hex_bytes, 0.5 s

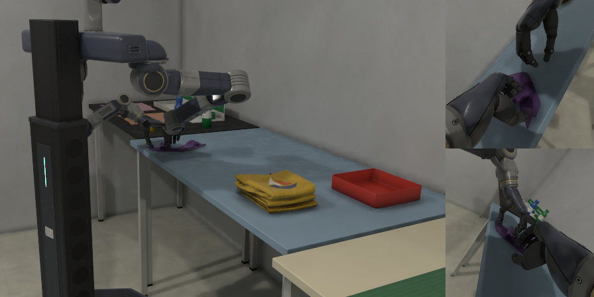R -216 516 2042, -6 91 42, -13 -42 90, 20, tips 15 29 124, 21 64 125, 4 65 125, -13 65 122, -28 67 109. L -268 541 2142, 23 97 -1, -97 23 6, 47, tips 15 -17 124, 21 -80 126, 4 -79 126, -12 -78 122, -27 -81 109. Base. Camera 564, 1 25 97, 100 -2 0

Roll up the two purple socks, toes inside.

800800800800800800C9980080080080080080080080080080080080080080080080278D83967880D7FF4F07FC82B7FF8008008008008008008007E78017FB7E1802800800800
